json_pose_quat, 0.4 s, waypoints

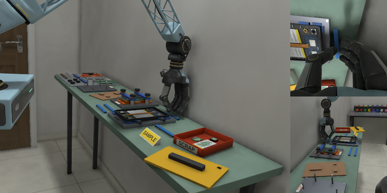R 744 290 46, 0 0 -100, 95 30 0, 7, tips 0 -16 176, 30 14 178, 0 14 178, -30 14 178. Camera 334 -782 360, 25 94 -23, 97 -23 8
{"arm": {"position": [0.744, 0.290, 0.046], "rotation": [0.002, 0.590, 0.807, 0.000], "gripper": 0.007, "thumb": [0.000, -0.016, 0.176], "index": [0.030, 0.014, 0.178], "middle": [0.000, 0.014, 0.178], "ring": [-0.030, 0.014, 0.178]}}

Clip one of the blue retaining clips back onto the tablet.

{"arm": {"position": [0.743, 0.290, 0.043], "rotation": [0.002, 0.580, 0.815, 0.000], "gripper": 0.008, "thumb": [0.000, -0.017, 0.176], "index": [0.030, 0.015, 0.178], "middle": [0.000, 0.015, 0.178], "ring": [-0.030, 0.016, 0.178]}}
